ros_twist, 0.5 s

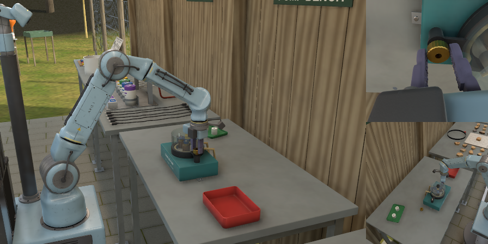R 565 -7 114, 0 0 -100, -30 95 0, 30. Base. Camera 91 -1230 671, 30 90 -32, 95 -32 -1

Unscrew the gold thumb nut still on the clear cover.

twist: {linear: {x: 0.002, y: 0.001, z: 0.000}, angular: {x: 0.00, y: 0.00, z: 0.14}}
gripper: {position: 0.020}
cmd_vel: {linear: {x: 0.000, y: 0.000}, angular: {z: 0.000}}
